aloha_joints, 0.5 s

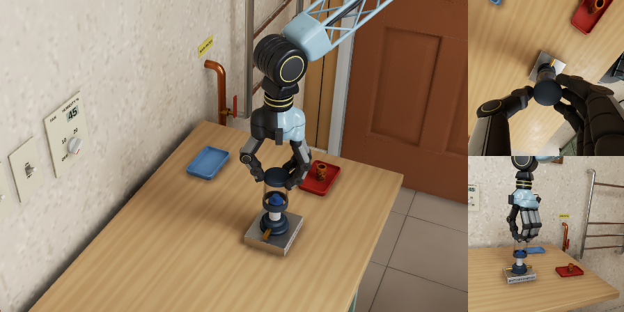R joints 37 47 58 95 -42 64 -150, 759 11 186, 0 1 -100, -100 -4 0, 51, tips 0 -35 176, 30 27 177, 0 39 179, -30 28 177. Torso joints 532. Camera 797 1126 1083, 4 -79 -61, -100 -5 0
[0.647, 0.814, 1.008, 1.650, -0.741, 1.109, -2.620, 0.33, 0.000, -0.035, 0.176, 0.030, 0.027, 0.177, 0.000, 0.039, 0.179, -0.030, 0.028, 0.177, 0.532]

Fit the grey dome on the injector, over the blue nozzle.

[0.628, 0.851, 0.969, 1.672, -0.778, 1.051, -2.595, 0.23, 0.000, -0.026, 0.174, 0.030, 0.027, 0.177, 0.000, 0.025, 0.176, -0.030, 0.028, 0.177, 0.532]
